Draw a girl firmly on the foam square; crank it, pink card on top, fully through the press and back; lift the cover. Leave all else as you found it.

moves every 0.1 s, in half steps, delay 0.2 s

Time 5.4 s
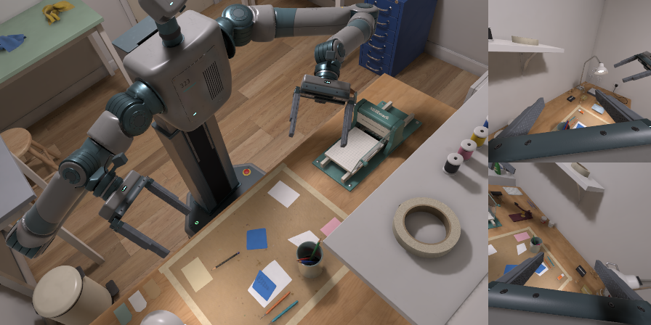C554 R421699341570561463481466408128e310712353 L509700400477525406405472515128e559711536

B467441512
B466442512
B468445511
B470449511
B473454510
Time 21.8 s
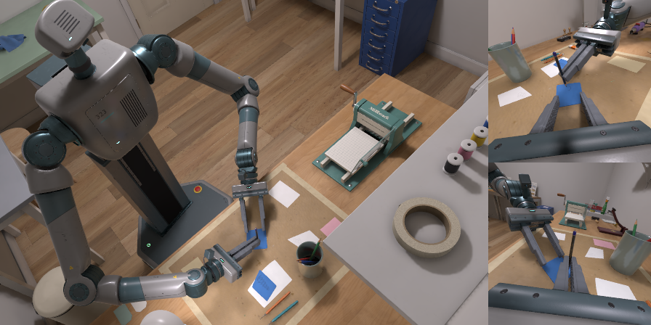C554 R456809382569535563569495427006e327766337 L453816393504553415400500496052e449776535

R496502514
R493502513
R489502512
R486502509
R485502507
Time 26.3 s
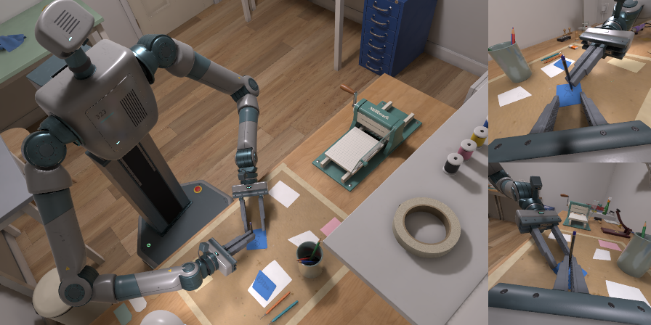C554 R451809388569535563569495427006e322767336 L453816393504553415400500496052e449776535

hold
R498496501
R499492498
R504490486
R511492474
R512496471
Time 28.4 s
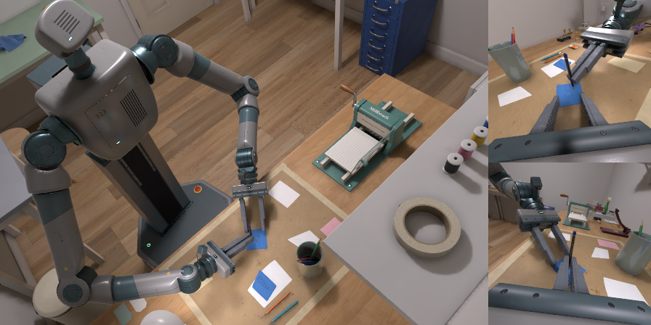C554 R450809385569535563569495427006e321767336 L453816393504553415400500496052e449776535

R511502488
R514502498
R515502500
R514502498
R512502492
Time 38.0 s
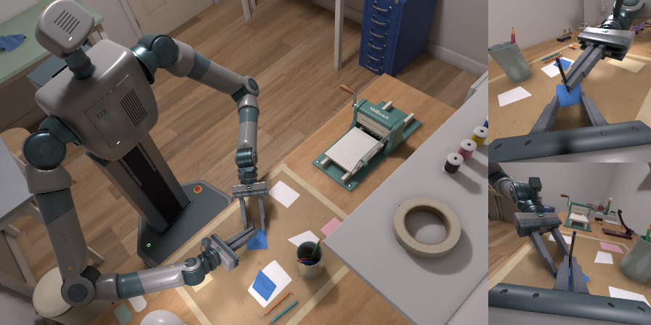C554 R453808391569535563569495427006e324766336 L453816393504553415400500496052e449776535

R497502518
R498502520
hold
hold
R493502504
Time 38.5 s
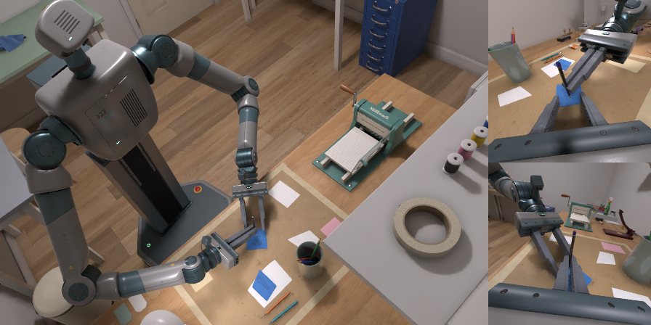C554 R453809393569535563569495427006e324767337 L453816393504553415400500496052e449776535

R490502501
R490502501
hold
hold
R496502501
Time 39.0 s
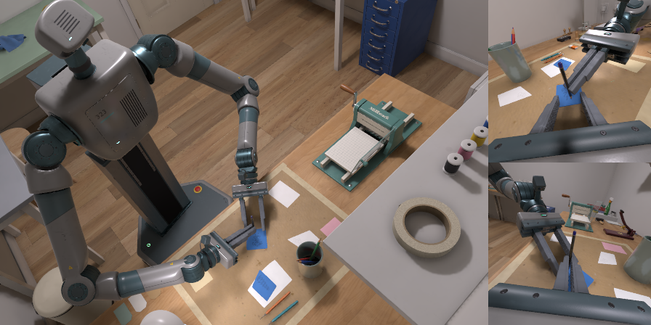C554 R452809394569535563569495427006e324767337 L453816393504553415400500496052e449776535

hold
hold
R496480499499500503500
R492460496496500508500
R483458486486502523500
R472470477478502536500
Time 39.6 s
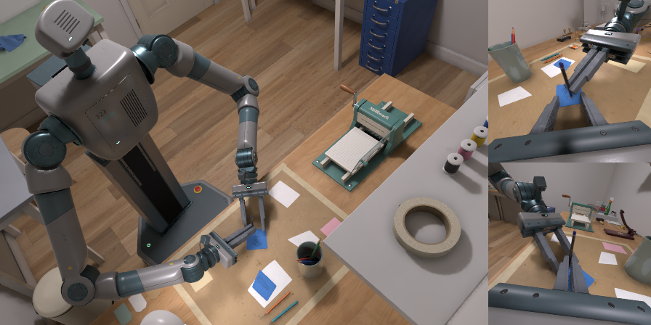C554 R452808394569535563569495427006e323767336 L453816393504553415400500496052e449776535

R460490466471502549500
R451504459466504557500
R448510454462506560500
R446512450458508561500
R446512448457510562500
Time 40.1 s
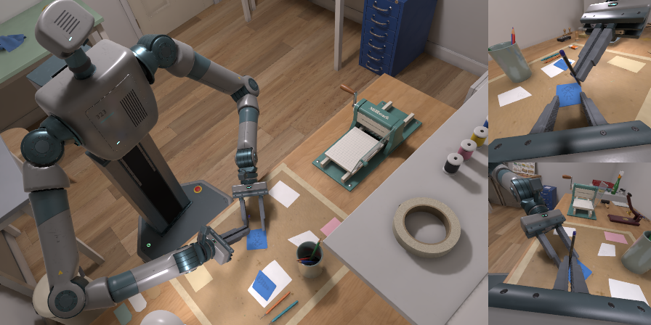C554 R446804389558559556568501427006e329748322 L453816393504553415400500496052e449776535

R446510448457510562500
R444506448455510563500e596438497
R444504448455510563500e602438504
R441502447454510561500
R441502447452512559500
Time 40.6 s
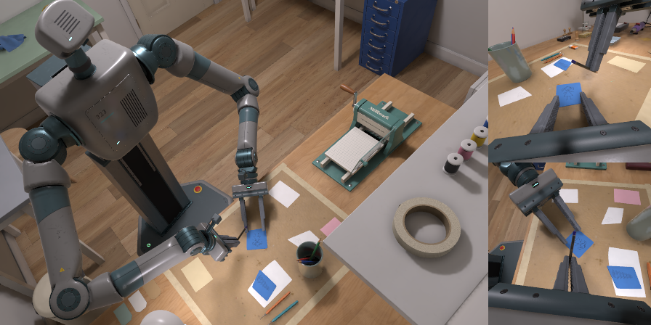C554 R436806379529591531562506422006e342734318 L453816393504553415400500496052e449776535

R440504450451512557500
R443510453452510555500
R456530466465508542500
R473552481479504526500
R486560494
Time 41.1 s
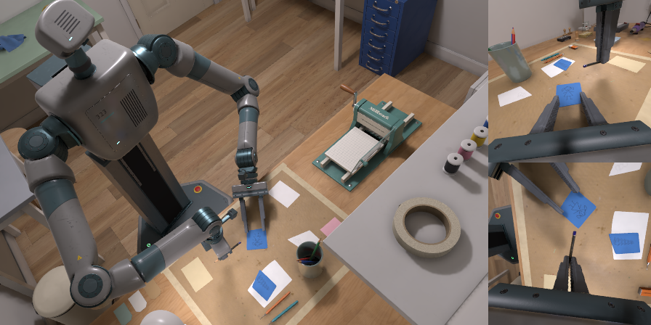C554 R425808368492600498553502415006e361725322 L453816393504553415400500496052e449776535

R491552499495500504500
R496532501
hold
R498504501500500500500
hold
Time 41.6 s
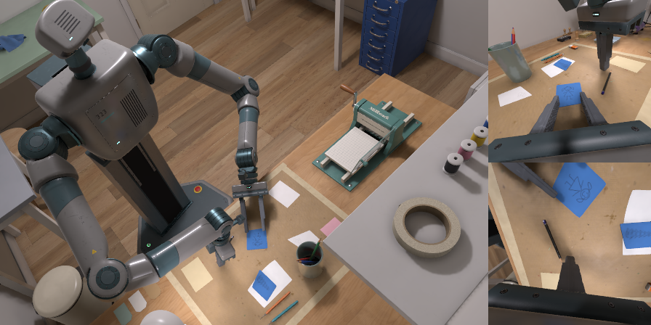C554 R421817365481597488551500414000e367729326 L453816393504553415400500496052e449776535

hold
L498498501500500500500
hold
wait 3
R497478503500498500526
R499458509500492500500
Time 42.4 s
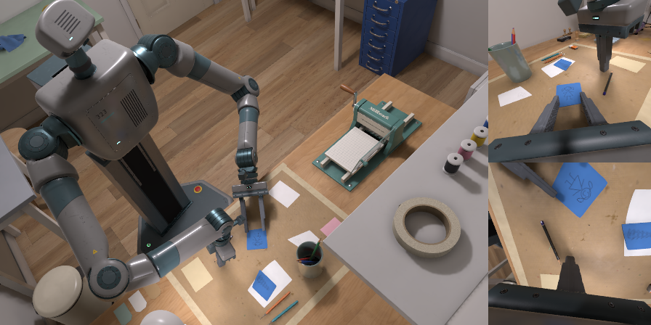C554 R421818365481597488551500414000e367730327 L453816393504552415400500496052e449776535

R499456523500474500500
R497468539500456500500
R497482551500442500500
R498494553500438500500
R497514543500448500500
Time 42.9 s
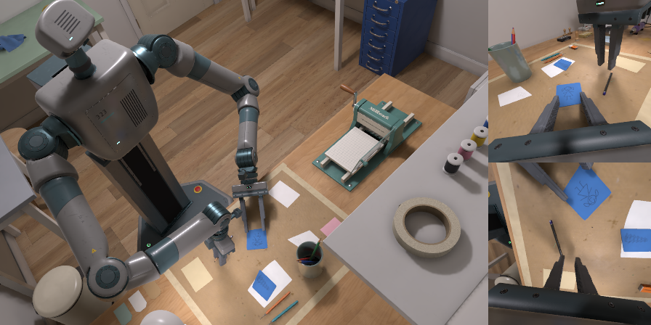C554 R421813368482597486561500421026e368727326 L453816393504553415400500496052e449776535

R494534527500464500500
R493542513500480500500
R495540506
R497526503
R498512501500500500474
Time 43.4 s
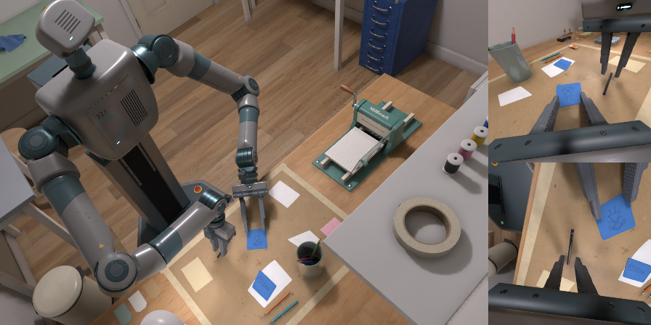C554 R421816376488597481583500444026e372728329 L453816393504552415400500496052e449776535

hold
hold
hold
hold
hold
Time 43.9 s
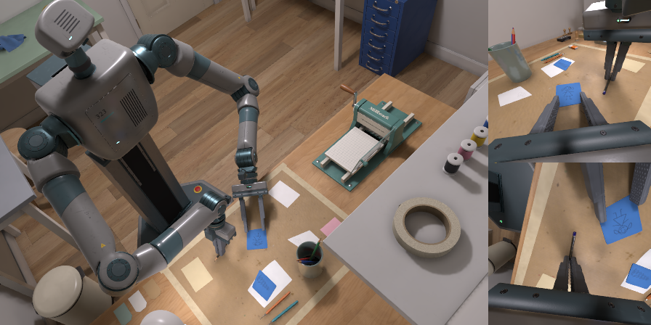C554 R420818376488597481584500446006e372729330 L453816393504553415400500496052e449775535

hold
R499482496499502498500
R500464492499508498500
R500458479500524500500
R500464466502542499500
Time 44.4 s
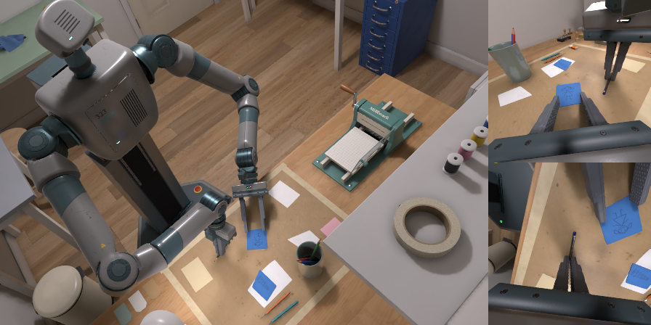C554 R421818376488597481584500445006e372729330 L453816393503552415400500496052e449776535

R499480456502556499500
R499492450500562500500
R499508458498552501500
R501522468498538501500
R498532482
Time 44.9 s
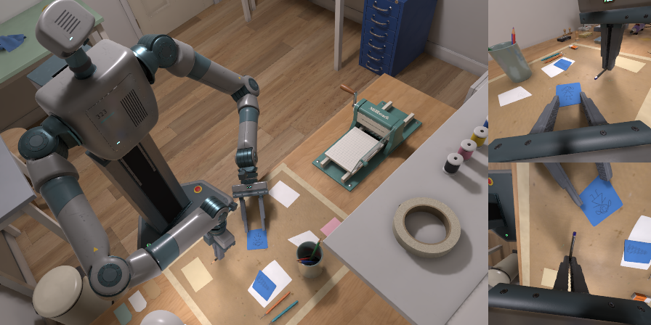C554 R421813369483598486565500424006e368727326 L453816393504553415400500496052e449776535

R500532492
R497524499499504498500
R498512501500502500518
hold
hold
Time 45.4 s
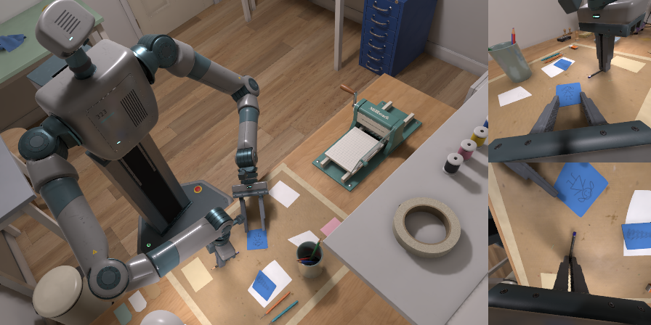C554 R421818365481597488552500414006e367730327 L453816393504553415400500496052e449776535

hold
hold
hold
hold
hold
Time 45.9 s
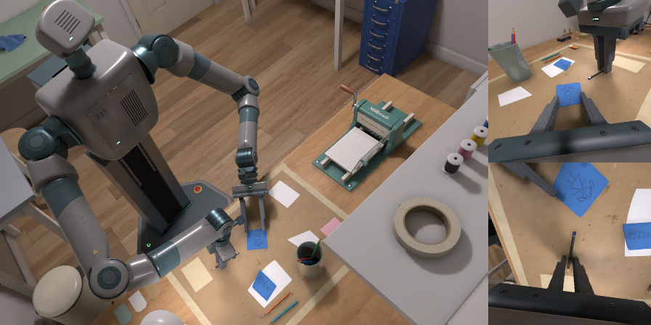C554 R421819365480597488551500414024e367731327 L453816393504553415400500496052e449776535

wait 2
R498480501
R497460499499500498540
R496434493499498490540
R489418485498498482540 L498496501
R476416470496496468513 L498486501
R467420454492494454500 L497474499504500499540
